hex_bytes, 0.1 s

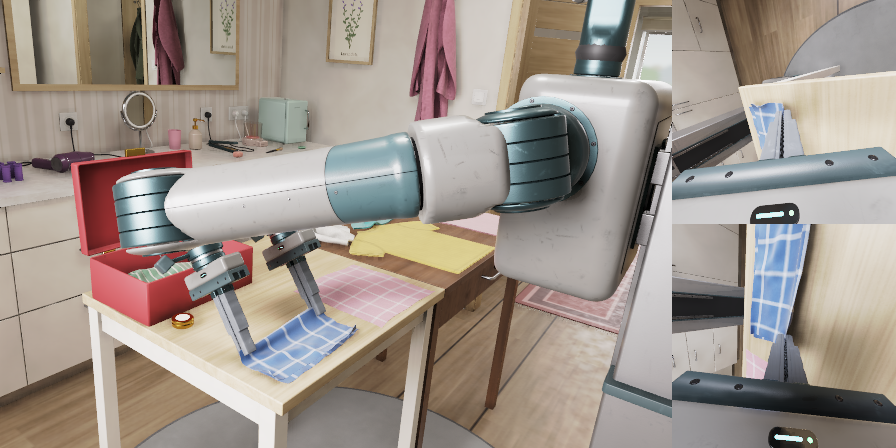R -6 510 1017, 47 82 -34, -65 58 49, 2. L -131 511 848, 46 82 -34, -66 58 49, 2. Base. Camera 534, 2 30 95, 100 -7 0

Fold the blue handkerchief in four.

80485A7CF800800800FFF7FF8547CB800800800F70800800800
